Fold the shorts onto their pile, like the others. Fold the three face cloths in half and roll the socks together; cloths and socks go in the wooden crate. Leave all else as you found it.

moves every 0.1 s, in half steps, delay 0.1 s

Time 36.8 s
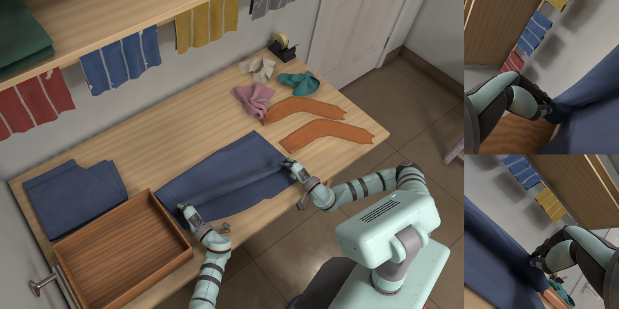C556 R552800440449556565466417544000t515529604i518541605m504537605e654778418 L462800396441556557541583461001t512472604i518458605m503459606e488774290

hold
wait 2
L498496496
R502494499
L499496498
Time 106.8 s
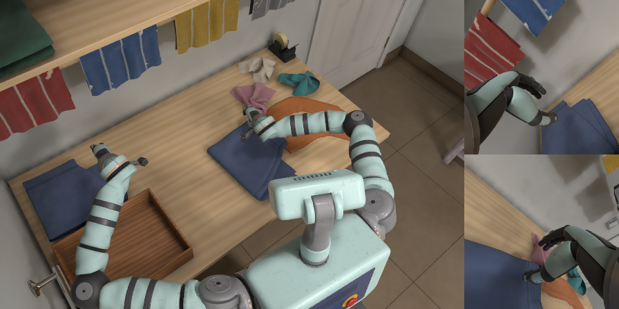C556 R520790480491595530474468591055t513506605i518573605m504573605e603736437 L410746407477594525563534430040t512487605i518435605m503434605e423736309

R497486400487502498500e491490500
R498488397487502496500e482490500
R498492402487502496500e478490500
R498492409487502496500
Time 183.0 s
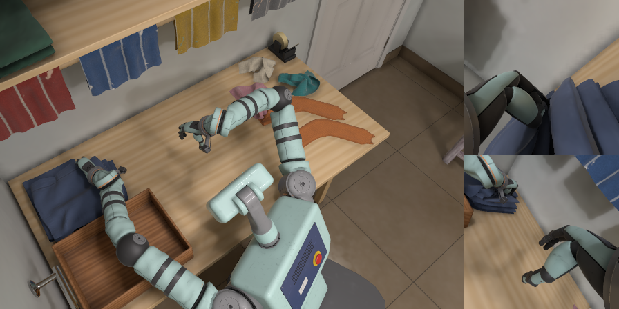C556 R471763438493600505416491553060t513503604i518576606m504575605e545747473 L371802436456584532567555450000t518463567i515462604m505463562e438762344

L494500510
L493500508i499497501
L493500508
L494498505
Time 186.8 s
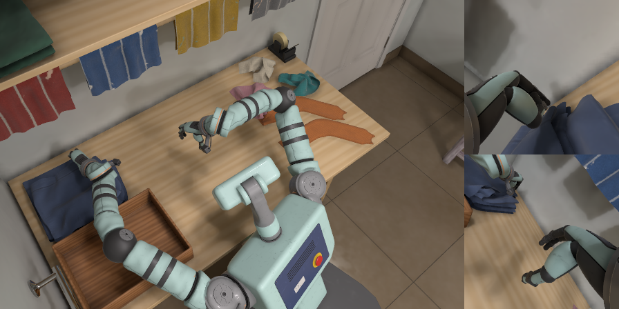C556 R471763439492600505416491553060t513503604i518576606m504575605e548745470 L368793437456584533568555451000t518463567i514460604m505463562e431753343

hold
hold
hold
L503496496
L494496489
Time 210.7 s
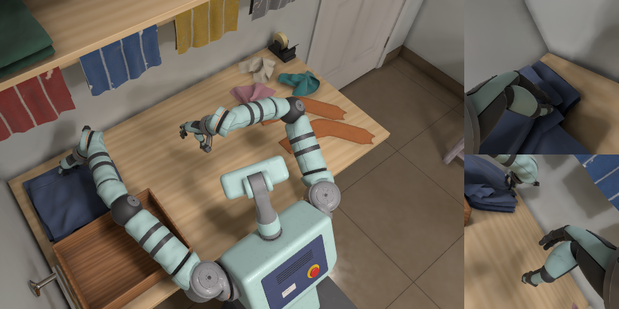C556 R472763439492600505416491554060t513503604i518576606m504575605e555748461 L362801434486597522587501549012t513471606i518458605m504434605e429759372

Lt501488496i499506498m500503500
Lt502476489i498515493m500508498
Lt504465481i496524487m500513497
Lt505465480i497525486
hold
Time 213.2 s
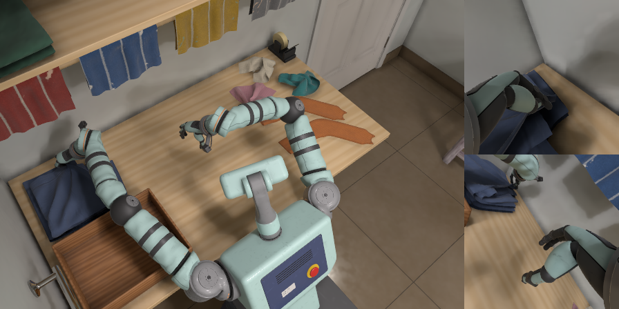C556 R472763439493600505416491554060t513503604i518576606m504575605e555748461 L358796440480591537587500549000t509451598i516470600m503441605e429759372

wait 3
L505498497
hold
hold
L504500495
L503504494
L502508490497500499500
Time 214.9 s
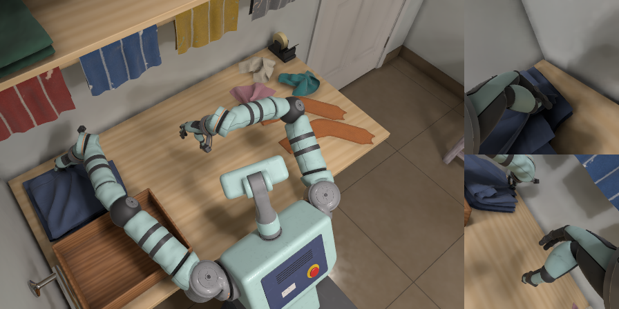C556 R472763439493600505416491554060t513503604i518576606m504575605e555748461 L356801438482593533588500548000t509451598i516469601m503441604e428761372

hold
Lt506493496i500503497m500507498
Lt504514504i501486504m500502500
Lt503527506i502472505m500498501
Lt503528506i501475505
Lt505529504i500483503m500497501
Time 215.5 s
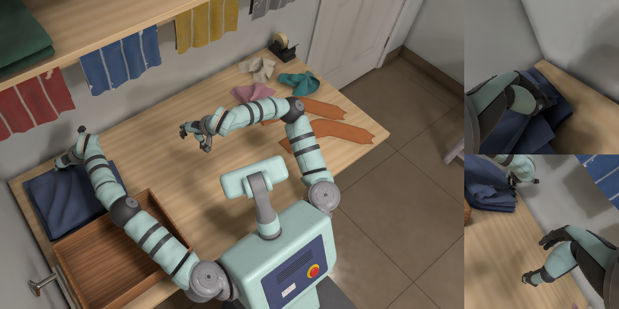C556 R472763439493600505416491554060t513503604i518576606m504575605e555748461 L356801438482593533588500548000t509459600i517461602m503442605e428761372

Lt502513501i500488500m500497500
Lt501504500i500490500m500498500
L504498495i500490500
hold
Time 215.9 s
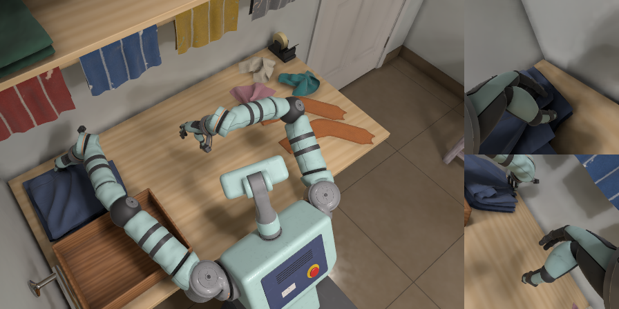C556 R472763439493600505416491554060t513503604i518576606m504575605e555748461 L356801438482593533588500548031t513483604i518441605m503438605e428761372

hold
Li500496501
Li500497501m501501500
Li500498501m501502500
Li500499500
Li500499500
Li500500501m500503500
Li500500501
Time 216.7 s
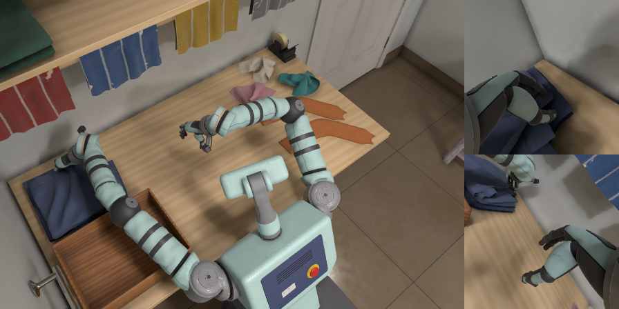C556 R472763439493600505416491554060t513503604i518576606m504575605e555748461 L356801438482593533588500548031t513482604i518438606m504439606e428761372

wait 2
L507482496497506499500t500498500i500502499m500503499
L509464495495514498500t500497500i499505499
L511456494494518497500t500491498i499509498m500504498
L512456494494520497500t500499500i500501500m500501500
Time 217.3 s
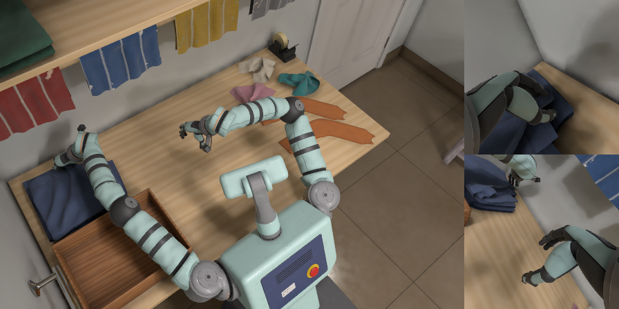C556 R472763439493600505416491554060t513503604i518576606m504575605e555748461 L356798438484593532590500544027t513481604i518440605m504441605e428760371

L512468494493522499500m500499501
L512480494493524499500i500496501
L512490494491528500500i500497501
L515494494492530502500
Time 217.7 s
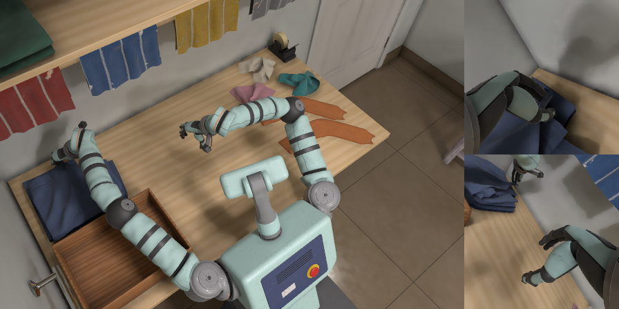C556 R472763439493600505416491554060t513503604i518576606m504575605e555748461 L358791437491595529596501528025t513479604i518442605m503441606e427756367

L517496493493532504500e487488475
L519496493491532505500
L519496493490532503500i500500499
L519496493490534503500i500501499
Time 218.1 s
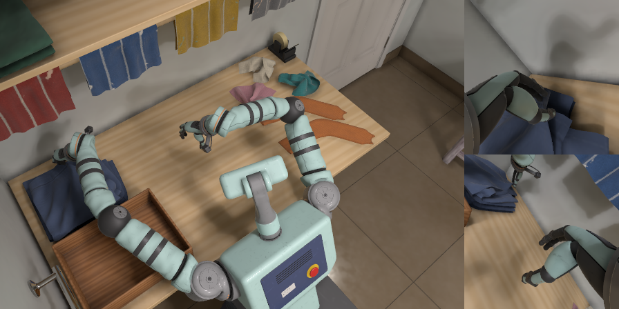C556 R472763439493600505416491554060t513503604i518576606m504575605e555748461 L361791436494597524600505504026t513480604i518440606m503441606e424752360

L520496494490536503500
L520496494488536504500
L518496495489534506500
L516496496491534505500
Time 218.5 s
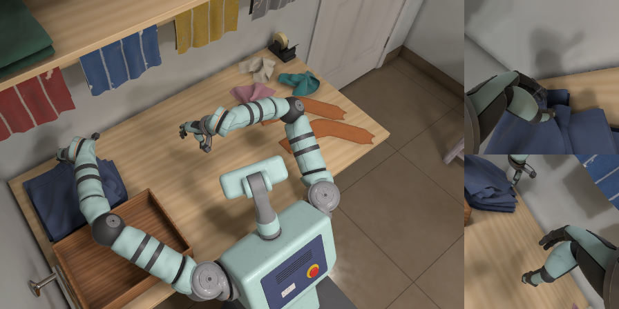C556 R472763439493600505416491554060t513503604i518576606m504575605e555748461 L365791435497599517597507476026t513480604i518441605m503441606e421751353

L515496499492534502500
L512498501492532502500
L512502501492532502500
L509506500492532502500m500500499
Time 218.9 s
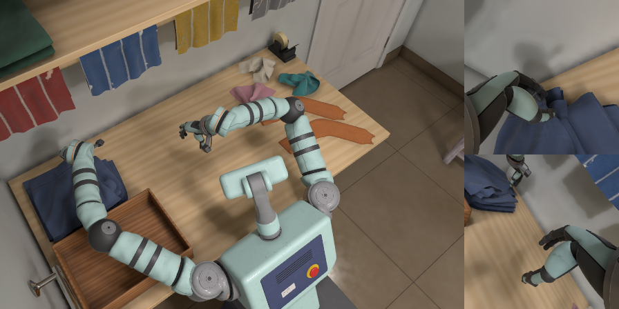C556 R472763439493600505416491554060t513503604i518576606m504575605e555748461 L367791435498599510587507452026t513480604i518441605m503441606e420753350

L508510498495530503500
L508514498496526502500
L509514500496524500500i500500501e497514511
L507514501494524501500e500512513
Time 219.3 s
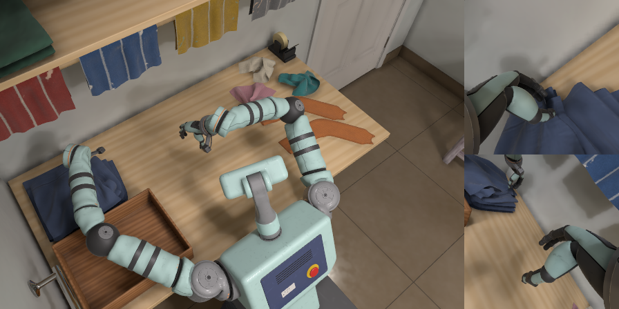C556 R472763439493600505416491554060t513503604i518576606m504575605e555748461 L369794435498600506574506433026t513480604i518441605m503441605e418756348

L507512501496522502500i500501500
L507510501496518502500
L504504500498510501500m500500501
hold
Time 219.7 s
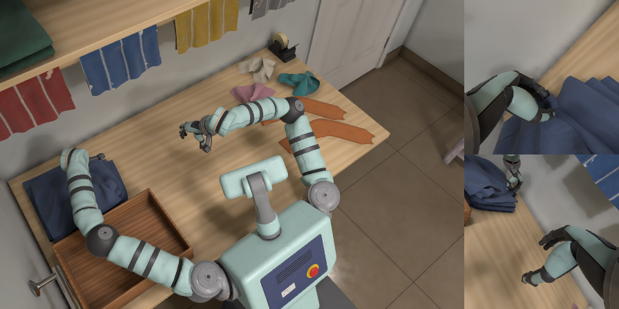C556 R472763439493600505416491554060t513503604i518576606m504575605e555748461 L369798435498600503562504421026t513480604i518441606m503441605e417757348

hold
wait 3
L504494500
hold
hold
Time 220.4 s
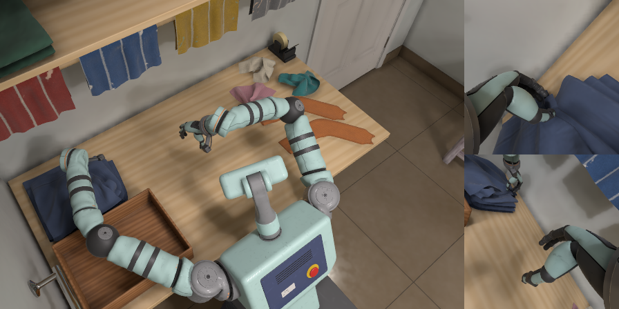C556 R472763439493600505416491554060t513503604i518576606m504575605e555748461 L369798435498600503561503421025t513480604i518442605m503442606e417758348

hold
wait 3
L504504498496500497500
L504512498490500494500
L504516498488500490500
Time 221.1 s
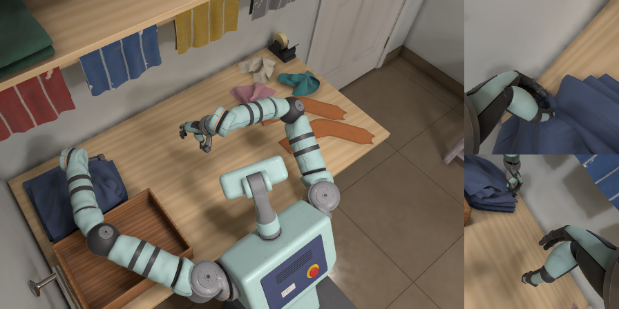C556 R472763439493600505416491554060t513503604i518576606m504575605e555748461 L369799435499600500561501421025t513480604i518442605m503441606e417758349

L506516499488500490500
L505506497492500493500
L505498497t500501500
hold
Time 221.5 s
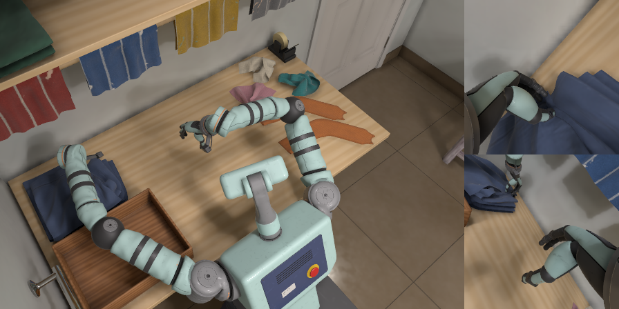C556 R472763439493600505416491554060t513503604i518576606m504575605e555748461 L370801435505600494560492421025t513479604i518442605m503441605e419760355

hold
Lt500501501
L504498498
hold
hold
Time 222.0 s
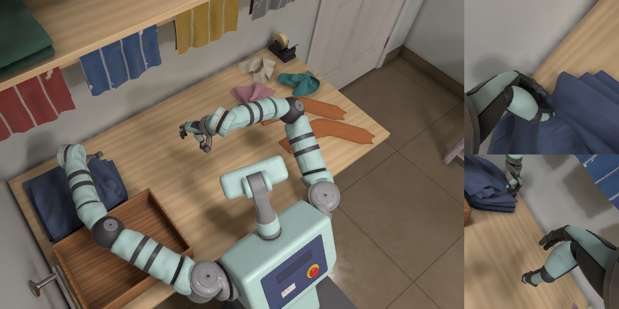C556 R472763439493600505416491554060t513503604i518576606m504575605e555748461 L370801435505600493560491421026t513480605i518442605m503441605e419760355

hold
Lt500501500
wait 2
Lt500495500i500504500m500504500
Lt500494500i500505500m500505500
Lt500494500i500505500m500505500
Lt500494500i500505500m500505500
Lt500493500i500505500m500505500
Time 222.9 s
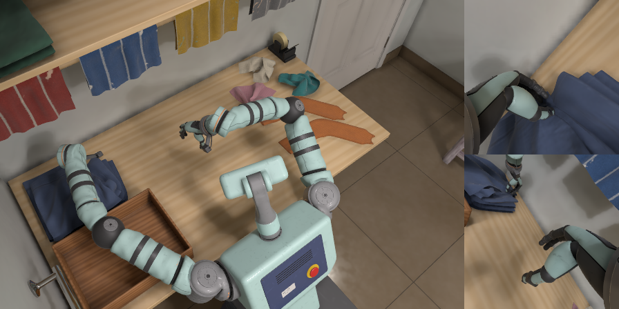C556 R472763439493600505416491554060t513503604i518576606m504575605e555748461 L370801435505600493560491421018t513476605i518446605m503445605e419760355

Lt500493499i500505500m500506500
Lt500492499i500506500m500506500
Lt500493499i500506500m500506499
L504498498t500494500i500506500m500507499
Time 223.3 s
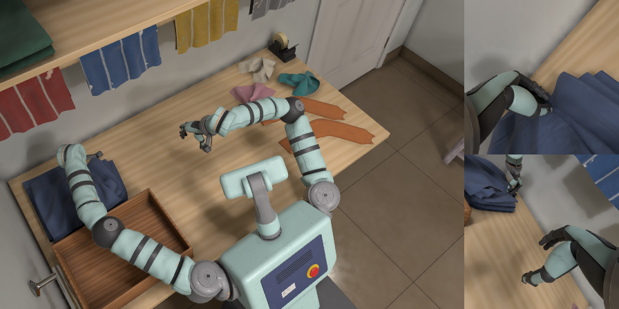C556 R472763439493600505416491554060t513503604i518576606m504575605e555748461 L370801435505600493560491421007t512470605i518452606m503449606e419760355

Lt500494500i500506499m500502499
Lt500494499i500506498
Lt501492499i500503499m501502499
Lt502483493i498510496m501507498
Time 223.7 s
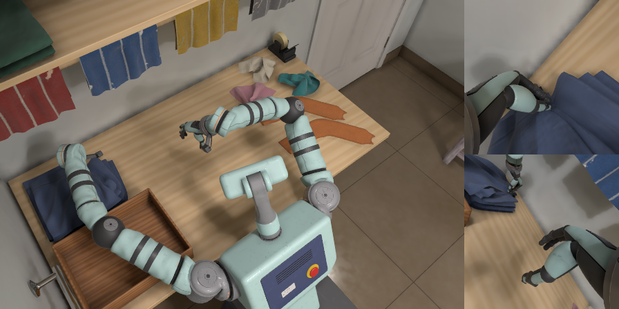C556 R472763439493600505416491554060t513503604i518576606m504575605e555748461 L370801435505600493560491421000t512465605i518458605m503452605e419760355

Lt504472485i497518491m501511495
Lt506464479i497525486m501515493
hold
Li497521488
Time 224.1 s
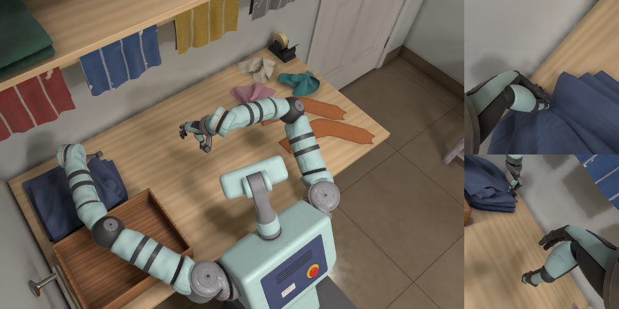C556 R472763439493600505416491554060t513503604i518576606m504575605e555748461 L370801435506600493560491421000t510462604i518461604m502453605e419760355

Lt507469482i497518489m504513494
Lt507470482
hold
Lm503514493
hold
L504490498502500504500
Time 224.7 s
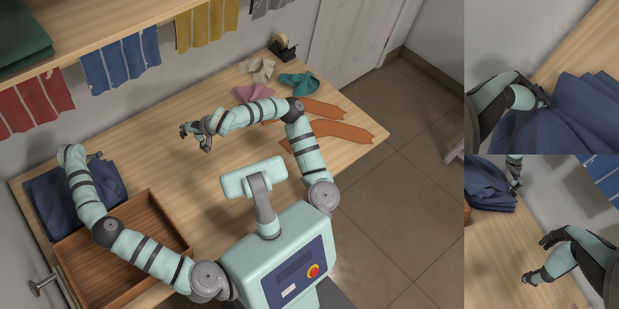C556 R472763439493600505416491554060t513503604i518576606m504575605e555748461 L370801435505600493561491421000t511458603i518464603m502453606e419760355

L504484500508500507500
L504482500511500508500
L503484501512500510500
L500488504513500511500
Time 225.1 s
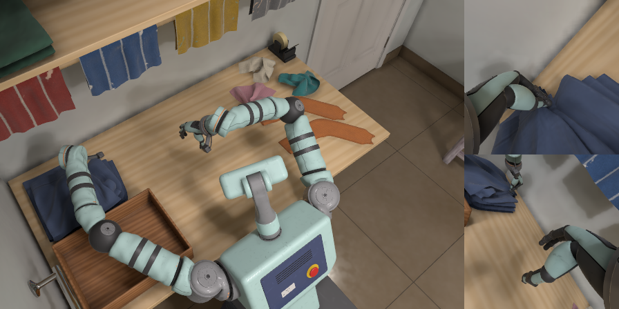C556 R472763439493600505416491554060t513503604i518576606m504575605e555748461 L370798435501600499561499421000t511458603i518464603m503453606e418759352

L498490510512502510500
L496492513514502509500
L492494515512500510500
L494496514509500509500
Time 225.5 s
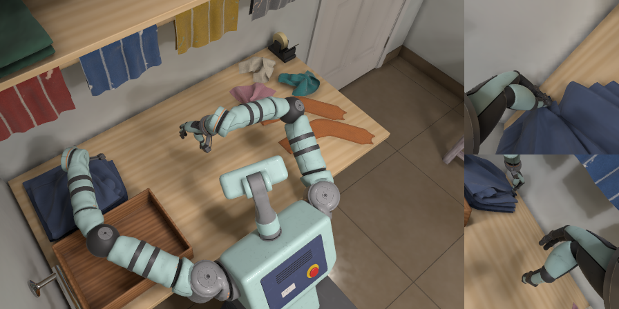C556 R472763439493600505416491554060t513503604i518576606m504575605e555748461 L368797438493599509560511421000t511458603i518464603m503453606e417759349

L495496512508500507500
L498496505
hold
hold
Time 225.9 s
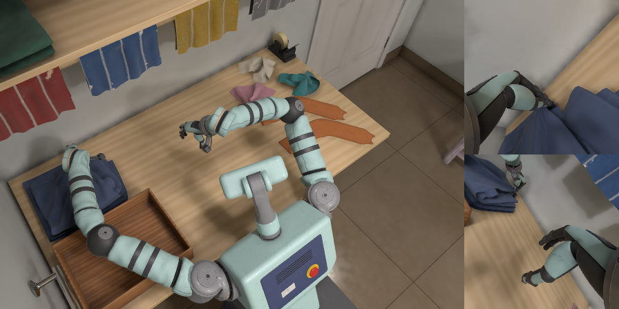C556 R472763439493600505416491554060t513503604i518576606m504575605e555748461 L366797441489599513559517421000t511458603i518464603m503453606e417760349

L506500495496500497500
L511504490492500493500
L513506486488500490500
L515506485488500490500
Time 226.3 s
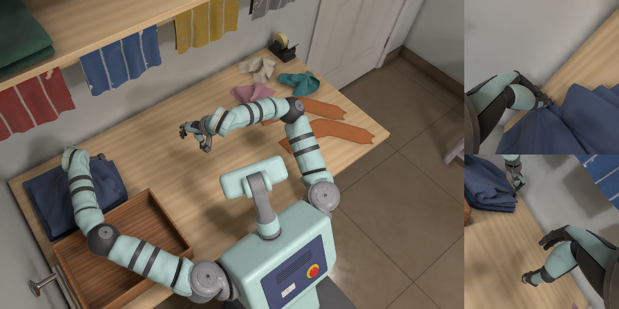C556 R472763439493600505416491554060t513503604i518576606m504575605e555748461 L367798439493599509560511421000t511458603i518464603m503453606e417760350

L513506486488500490500
L511504487489500492500
L510500493
hold
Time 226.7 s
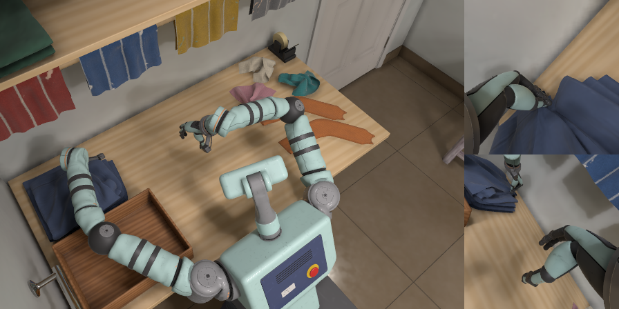C556 R472763439493600505416491554060t513503604i518576606m504575605e555748461 L369800436499600501560501420000t511458603i518464603m503453606e417760351

hold
L504496498
Li497517489
Lt505482490i498508495m501508496
Lt502505499i500492501m501496499
Lt502519501i500480502m501488499
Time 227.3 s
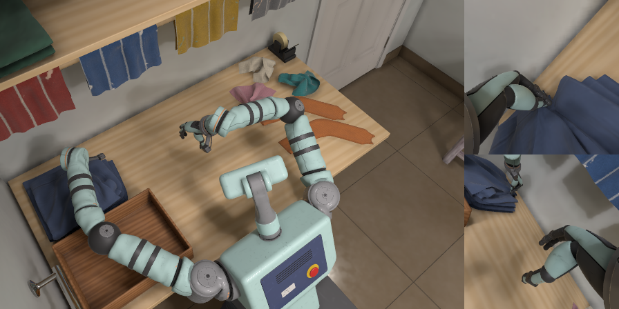C556 R472763439493600505416491554060t513503604i518576606m504575605e555748461 L369800436499600501560501420000t511458603i518463603m503452606e417760351

Lt501527502i500479502m501487499
Lt503525502i501483502
Lt501512500i499491500m500496500
Lt500503500
